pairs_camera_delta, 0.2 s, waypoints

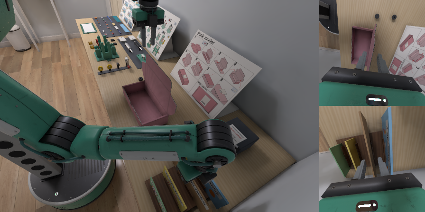R 97 214 450, -7 68 73, 89 -28 35, 34. L -47 -267 617, -7 67 74, 89 -29 35, 30. Base. Camera 569, 5 -68 -74

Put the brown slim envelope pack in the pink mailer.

R: position x=+0 y=+3 z=+3 rotation rx=+0.0 ry=+0.0 rz=-0.1 | L: position x=+0 y=+0 z=+0 | base forward=+0 left=+0 turn_left=+0.0
